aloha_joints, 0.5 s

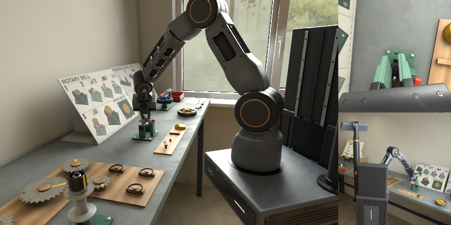R joints 48 25 112 125 -33 100, 325 -425 917, -11 -55 -83, -97 23 -2, 17. Torso joints 462. Base. Camera 463 529 1206, -24 -93 -28, -97 25 -2
[0.841, 0.442, 1.947, 2.185, -0.584, 1.746, 0.18, 0.462, 0.000, 0.000, 0.000]

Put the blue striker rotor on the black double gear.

[0.842, 0.442, 1.948, 2.186, -0.584, 1.745, 0.34, 0.462, 0.000, 0.000, 0.000]
